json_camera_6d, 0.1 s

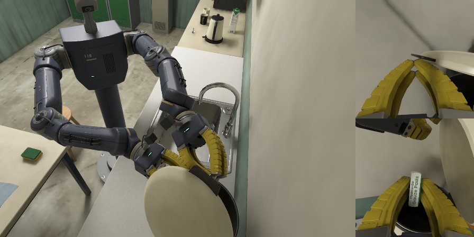R 25 179 597, 84 45 -30, -53 61 -59, 20. L 84 128 454, 36 71 -61, -74 61 27, 0. Camera 1897, 5 -67 -74
{"right": {"position": [0.025, 0.179, 0.597], "rotation": [0.083, -0.654, -0.752, -0.530, 0.610, -0.589], "gripper": 0.020}, "left": {"position": [0.084, 0.128, 0.454], "rotation": [-0.565, -0.354, -0.745, -0.742, 0.612, 0.272], "gripper": 0.000}}

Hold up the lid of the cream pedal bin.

{"right": {"position": [0.028, 0.192, 0.601], "rotation": [0.127, -0.625, -0.770, -0.552, 0.601, -0.579], "gripper": 0.003}, "left": {"position": [0.084, 0.128, 0.454], "rotation": [-0.566, -0.353, -0.745, -0.741, 0.613, 0.272], "gripper": 0.000}}
